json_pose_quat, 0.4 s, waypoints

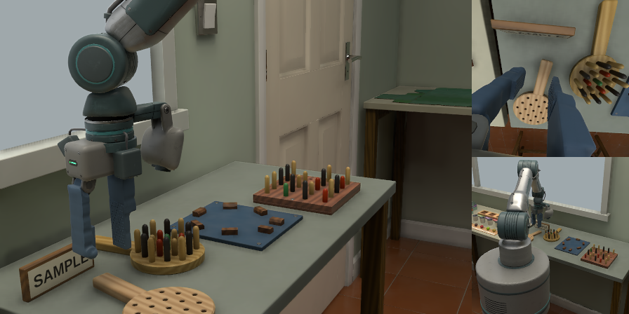R 679 208 893, 0 0 -100, -33 -94 0, 44. Base. Camera 235 839 1200, 37 -90 -25, -93 -38 -2
{"arm": {"position": [0.679, 0.208, 0.893], "rotation": [0.001, 0.986, -0.170, -0.002], "gripper": 0.044}, "base": [0.000, 0.000, 0.000]}

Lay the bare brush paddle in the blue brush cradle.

{"arm": {"position": [0.681, 0.209, 0.834], "rotation": [0.002, 0.986, -0.170, 0.002]}}
